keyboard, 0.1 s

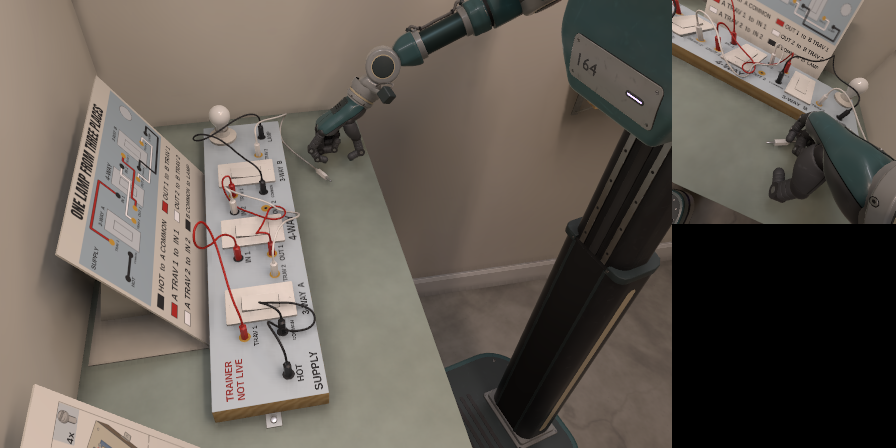R 8 757 904, 5 97 -23, -98 1 -19, 27, tips 16 16 108, 16 73 108, 6 43 74, -10 40 66, -21 39 59. Base. Camera 787, 1 72 69, 100 -1 0

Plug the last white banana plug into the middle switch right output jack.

> a2 w1 x11 thumb 0 3 0 index 0 -2 0
